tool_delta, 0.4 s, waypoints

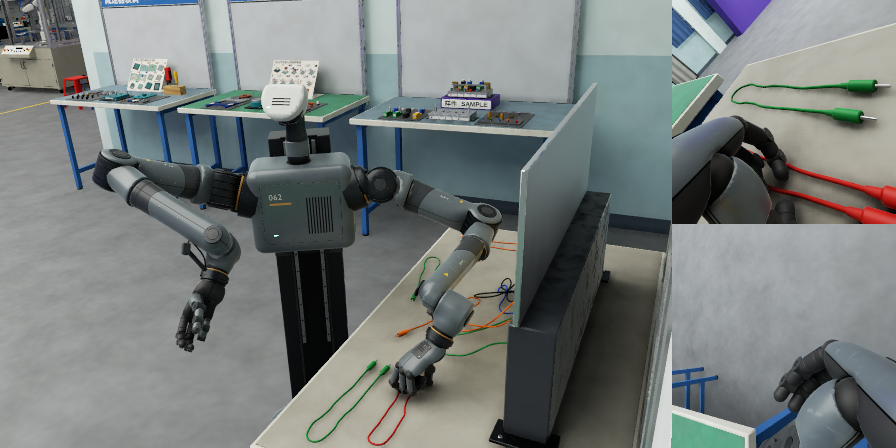R -361 717 1136, 7 23 -97, -56 82 16, 37, tips 17 20 124, 26 73 124, 6 74 125, -13 40 67. L 122 923 1172, 0 100 0, 91 0 42, 8, tips 18 -29 107, 25 -63 108, 6 -43 74, -13 -40 66. Base. Camera 921, -2 39 92, 100 6 0

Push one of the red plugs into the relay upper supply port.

R500500501500500500499t500500500i500500500m500500500r500501501 L500501505499500500492t501493498i500509497m500500497r500500497 B500500500
